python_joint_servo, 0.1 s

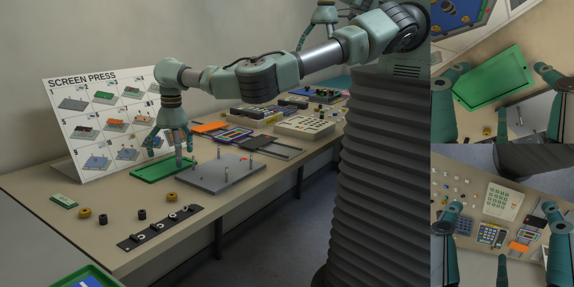R joints 101 10 -75 107 -121 129 144, 382 22 1111, 0 0 -100, 0 100 0, 142, tips 0 -82 147, 71 41 147, -71 41 147. L joints 38 67 -33 67 -144 108 -122, 432 620 836, 0 0 -100, 20 -98 0, 121, tips 0 69 146, 59 -34 147, -59 -34 147. Torso joints 376. Base. Camera -432 1128 1229, 75 -57 -34, -61 -79 0
right.servo_j([1.765, 0.173, -1.301, 1.862, -2.107, 2.257, 2.507])
right.gripper.move(0.142)
right.move_thumb(0.000, -0.082, 0.147)
right.move_index(0.071, 0.041, 0.147)
right.move_middle(-0.071, 0.041, 0.147)
left.servo_j([0.665, 1.164, -0.582, 1.170, -2.516, 1.887, -2.132])
left.gripper.move(0.121)
left.move_thumb(0.000, 0.069, 0.146)
left.move_index(0.059, -0.034, 0.147)
left.move_middle(-0.059, -0.034, 0.147)
torso.move(0.376)
base.move(0.000, 0.000, 0.000)

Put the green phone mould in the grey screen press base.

left.servo_j([0.634, 1.140, -0.570, 1.141, -2.505, 1.836, -2.120])
left.move_thumb(0.000, 0.069, 0.147)
